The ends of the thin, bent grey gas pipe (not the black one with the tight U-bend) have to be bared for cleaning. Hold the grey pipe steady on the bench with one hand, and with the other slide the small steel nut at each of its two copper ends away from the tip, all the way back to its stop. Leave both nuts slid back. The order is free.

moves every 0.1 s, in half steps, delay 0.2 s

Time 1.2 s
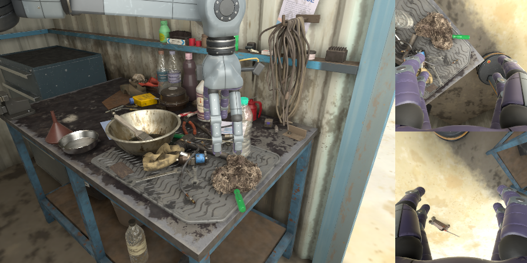C528 R549577277500600500492500600151t522413676i522587676m478587676r478413676e505525178 L506571395500600500508500400151t522588676i522412676m478412676r478588676e401495381

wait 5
R500500500
hold
hold
L500498498
Rt500501500i500499500m500499500r500501500 Lt500499500i500501500m500501500r500499500
R491496511502504504500t500509500i500491500m500491500r500509500 L493494511504492496500t500491500i500509500m500509500r500491500
R479492532507512511500t500512500i500488500m500488500r500512500 L481490530507480489500t500488500i500512500m500512500r500488500
R468486551512518517500t500511500i500489500m500489500r500511500 L472486543509472487500t500489500i500511500m500511500r500489500
R461484562514522519500t500508499i500490499m500490499r500510499 L468484545509468485500t500492500i500511500m500511500r500489500
R460484566516524521500t500505500i500489500m500489500r500511500 L470484545509468485500t500495500i500511500m500511500r500489500
R460484566518524522500t500505500i500489500m500489500r500511500 L472484545511468485500t500495500i500511500m500511500r500489500
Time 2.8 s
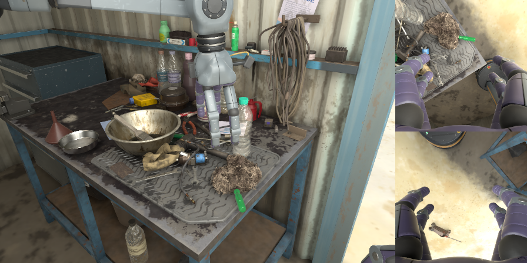C528 R544574285491599507503493600130t522425676i522574676m478574676r478426676e505527184 L502568403507600506525504403130t522575676i522425676m478425676r478575676e392489377

R460484566518524522500t500506500i500488500m500488500r500512500e498510522 L472484545511468485500t500494500i500511500m500511500r500489500
R458484566516524523500t500508500i500489500m500489500r500511500 L470484545511470485500t500493500i500511500m500511500r500489500
R456482568516524523500t500508500i500489500m500489500r500511500 L470484545509470485500t500492500i500511500m500511500r500489500
R458484568516524523500t500509500i500488500m500488500r500512500 L470484545509468485500t500492500i500511500m500511500r500488500
R458484568518524522500t500509500i500488500m500488500r500512500 L472484545511468485500t500491500i500512498m500512498r500488498
